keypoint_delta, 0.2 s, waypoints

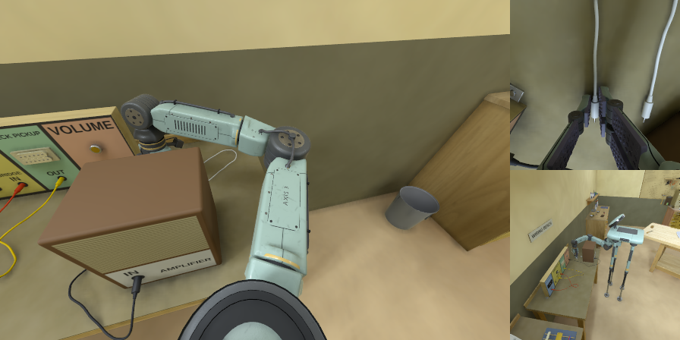R -291 459 398, -7 99 -9, 79 0 -62, 11. Base. Head -2 45. Camera 479, 0 70 71, 100 0 0

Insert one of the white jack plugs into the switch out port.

R500490500508500494492500506 B500500500 E500500
